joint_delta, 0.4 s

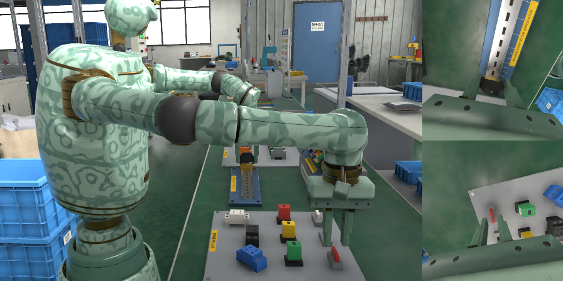R joints 99 42 -95 49 -118 101 67, 632 -420 56, -1 0 -100, -100 2 1, 21. L joints 95 28 -91 105 117 -106 20, 475 88 54, 0 1 -100, -100 1 0, 47. Torso joints 243. Base. Camera 444 -1066 427, -7 96 -26, 100 7 -3

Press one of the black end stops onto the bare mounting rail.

R500500500499500500500500 L487502498498483507493490 B500500500
